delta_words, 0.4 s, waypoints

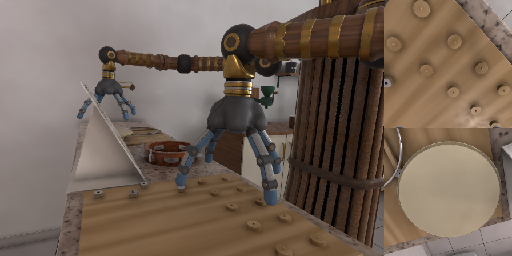R -389 133 1074, 0 100 0, -65 0 -76, 195, tips 0 -135 160, 137 0 162, 0 137 162, -137 0 162. L 98 185 488, 0 100 0, 93 0 38, 195, tips 0 122 171, 123 0 170, 0 -123 170, -123 0 170. Base. Camera 1121, 1 16 99, 100 -3 0

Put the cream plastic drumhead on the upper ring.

R right 2 down 48t500510507i488500506m500488506r512500506 L right 0 close 1t500483508i481500509m501519509r519500509 B500500500
